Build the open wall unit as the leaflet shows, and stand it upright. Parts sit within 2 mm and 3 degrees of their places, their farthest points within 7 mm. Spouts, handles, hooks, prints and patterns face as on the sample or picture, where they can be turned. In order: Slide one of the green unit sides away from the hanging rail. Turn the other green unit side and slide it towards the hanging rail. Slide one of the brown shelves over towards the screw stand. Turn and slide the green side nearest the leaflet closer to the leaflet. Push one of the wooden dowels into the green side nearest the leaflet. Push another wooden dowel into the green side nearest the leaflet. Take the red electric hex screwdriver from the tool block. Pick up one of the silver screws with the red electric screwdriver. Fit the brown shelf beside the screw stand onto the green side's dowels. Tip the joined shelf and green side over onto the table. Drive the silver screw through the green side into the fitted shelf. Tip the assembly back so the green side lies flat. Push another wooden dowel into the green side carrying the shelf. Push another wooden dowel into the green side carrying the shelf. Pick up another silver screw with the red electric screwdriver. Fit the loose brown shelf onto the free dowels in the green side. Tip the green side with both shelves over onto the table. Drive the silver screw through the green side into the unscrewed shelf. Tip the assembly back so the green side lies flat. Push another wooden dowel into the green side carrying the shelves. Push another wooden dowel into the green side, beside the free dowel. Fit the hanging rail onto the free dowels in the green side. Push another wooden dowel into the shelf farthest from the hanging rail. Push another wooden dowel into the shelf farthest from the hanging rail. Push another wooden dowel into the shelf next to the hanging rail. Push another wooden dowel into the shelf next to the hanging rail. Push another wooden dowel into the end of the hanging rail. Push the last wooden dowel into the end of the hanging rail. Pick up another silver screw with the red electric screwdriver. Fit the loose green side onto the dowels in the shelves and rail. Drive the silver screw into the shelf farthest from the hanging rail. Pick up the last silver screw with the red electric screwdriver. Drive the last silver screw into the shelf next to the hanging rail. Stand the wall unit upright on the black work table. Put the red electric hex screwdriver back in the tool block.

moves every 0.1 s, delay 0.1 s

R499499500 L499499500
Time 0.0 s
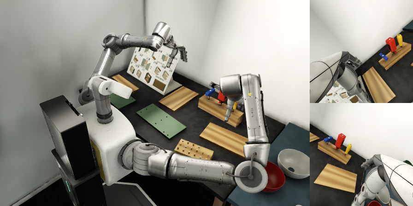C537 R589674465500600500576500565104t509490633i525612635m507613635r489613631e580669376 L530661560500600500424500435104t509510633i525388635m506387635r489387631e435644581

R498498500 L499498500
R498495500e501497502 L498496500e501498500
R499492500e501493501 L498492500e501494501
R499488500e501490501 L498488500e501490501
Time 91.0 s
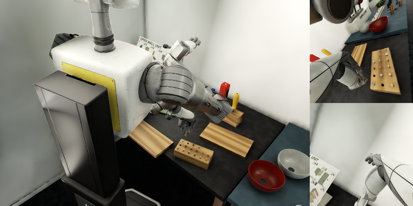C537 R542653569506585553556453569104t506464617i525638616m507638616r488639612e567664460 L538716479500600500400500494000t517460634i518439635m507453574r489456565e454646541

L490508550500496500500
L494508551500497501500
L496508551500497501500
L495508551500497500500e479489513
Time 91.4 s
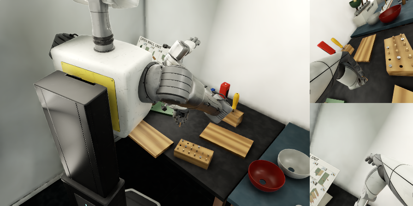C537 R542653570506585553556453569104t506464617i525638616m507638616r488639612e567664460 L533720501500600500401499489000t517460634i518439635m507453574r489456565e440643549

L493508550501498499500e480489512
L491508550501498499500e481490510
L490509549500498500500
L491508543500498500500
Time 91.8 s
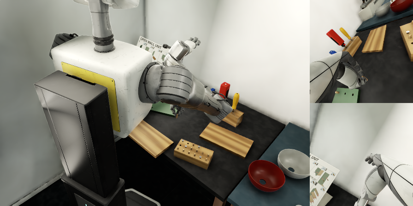C537 R542653570506585553556453569104t506464617i525638616m507638616r488639612e567664460 L530724523500600500401500485000t517460634i518439635m507453574r489456565e431638554

L492506535500498500500
L494504525
L496503518501499500500
L497502512
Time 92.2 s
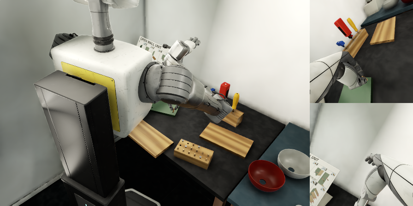C537 R542653570506585553556453569104t506464617i525638616m507638616r488639612e567664460 L527727539500600499402500483000t517460634i518439635m507453574r489456565e426636556

L498501509
hold
hold
hold
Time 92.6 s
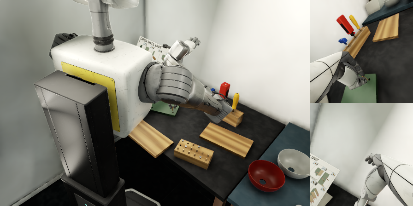C537 R542653570506585553556453569104t506464617i525638616m507638616r488639612e567664460 L526728544500600500402500482000t517460634i518439635m507453574r489456565e425635557

hold
hold
L500499498
hold
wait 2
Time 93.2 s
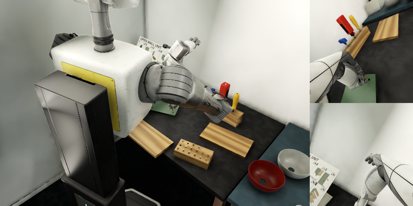C537 R542653570506585553556453569104t506464617i525638616m507638616r488639612e567664460 L526728543500600500402500482000t517460634i518439635m507453574r489456565e425636557

L500501499500500498500
L500502498501500496500
L499502499501500496500
L499502500501500496500
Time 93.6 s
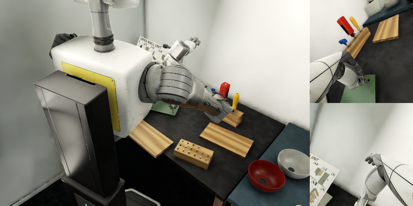C537 R542653570506585553556453569104t506464617i525638616m507638616r488639612e567664460 L526728543503600501402503482000t517460634i518439635m507453574r489456565e423638556

L500502499501500496500
L500501499
hold
hold
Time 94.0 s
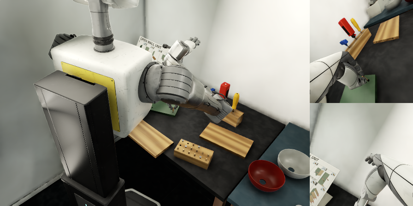C537 R542653570506585553556453569104t506464617i525638616m507638616r488639612e567664460 L527729543507600502402507482000t517460634i518439635m507453574r489456565e420643554

L499500497500500499500
L498501495
L498501496
L499501498
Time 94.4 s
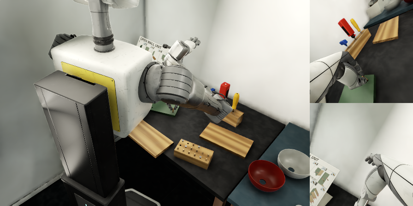C537 R542653570506585553556453569104t506464617i525638616m507638616r488639612e567664460 L526730542508600502402508482000t517460634i518439635m507453574r489456565e419644554

L501502499
L501502500
L501503500500500499500
L500504499
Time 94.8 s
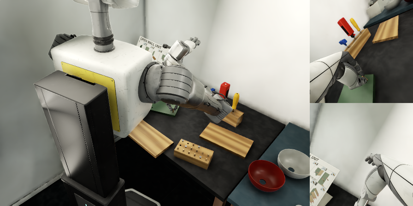C537 R542653570506585553556453569104t506464617i525638616m507638616r488639612e567664460 L527731542508600502402508482000t517460634i518439635m507453574r489456565e419645553

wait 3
Lt500498499i500502499
Lt500501500i500500501
Li500499500
Lt500501500
Lt500501500i500499499
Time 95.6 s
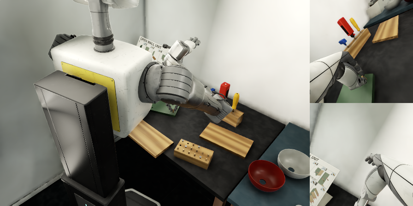C537 R542653570506585553556453569104t506464617i525638616m507638616r488639612e567664460 L527732542509600502402509482000t517461634i518438636m507453574r489456565e419646552

Lt500502500i500499500
Lt500503500i500497500
hold
Li499497500m500500502r500501503
Lt500501500m500501504r500501504
L500495499t500501500r500500504
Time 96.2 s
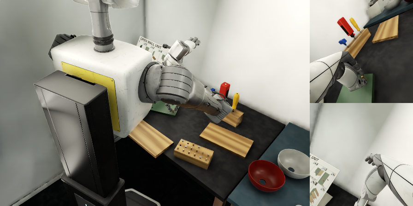C537 R542653570506585553556453569104t506464617i525638616m507638616r488639612e567664460 L527732542509600502402509482004t516464634i517435635m507453574r489456566e419646552

L500488499m499500503r500500503e503489505
L497486499500500502500m499500502e506483508
L492489498499500506500m500500502e509475511
L490494498499500507500
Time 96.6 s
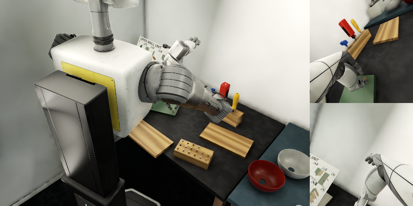C537 R542653570506585553556453569104t506464617i525638616m507638616r488639612e567664460 L526728542508600502402508482005t516464634i517434635m507453579r489457571e420642554

L493498498500500505500
L497500498500500503500
L499499499
hold
